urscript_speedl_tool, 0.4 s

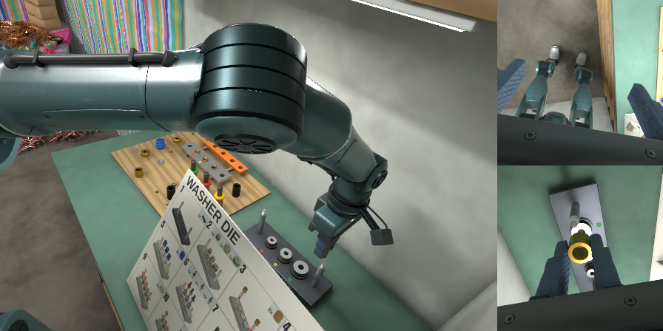R 214 482 372, 0 100 1, -75 0 -66, 23. L -594 199 629, 0 100 0, 96 0 27, 110. Base. Camera 637, 8 62 78, 99 -12 0

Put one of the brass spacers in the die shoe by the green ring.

speedl(in_tool([0.023, -0.005, 0.001, 0.00, 0.00, 0.00]), a=5) # right
rq_move(223) # right
speedl(in_tool([0.000, 0.000, 0.000, 0.00, 0.00, 0.00]), a=5) # left
rq_move(0) # left
set_base([0.000, 0.000, 0.000])
